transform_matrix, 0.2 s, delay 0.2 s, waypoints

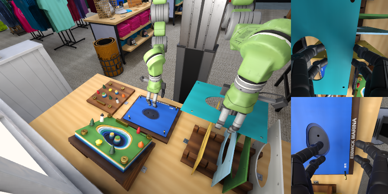R 447 -32 83, 1 0 -100, -100 -6 -1, 66, tips 18 -41 146, 18 41 146, -18 41 146, -18 -41 146. L 536 294 234, 0 0 -100, 100 1 0, 54, tips 18 34 146, 18 -36 146, -18 -32 146, -18 34 146. Base. Camera 873 235 622, -55 -44 -71, -54 83 -10
right matrix: 0.061 -0.998 0.010 0.447 -0.998 -0.061 -0.005 -0.032 0.005 -0.010 -1.000 0.083; gripper: 0.066; thumb: 0.018 -0.041 0.146; index: 0.018 0.041 0.146; middle: -0.018 0.041 0.146; ring: -0.018 -0.041 0.146
left matrix: -0.012 1.000 -0.003 0.536 1.000 0.012 -0.004 0.294 -0.004 -0.003 -1.000 0.234; gripper: 0.054; thumb: 0.018 0.034 0.146; index: 0.018 -0.036 0.146; middle: -0.018 -0.032 0.146; ring: -0.018 0.034 0.146
base: 0.000 0.000 0.000

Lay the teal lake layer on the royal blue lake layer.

right matrix: 0.052 -0.998 0.018 0.445 -0.999 -0.052 -0.012 -0.032 0.013 -0.017 -1.000 0.083; gripper: 0.067
left matrix: -0.012 1.000 -0.005 0.537 1.000 0.012 -0.004 0.294 -0.004 -0.005 -1.000 0.235; gripper: 0.040; thumb: 0.018 0.011 0.140; index: 0.018 0.000 0.134; middle: -0.018 0.000 0.135; ring: -0.018 0.002 0.136
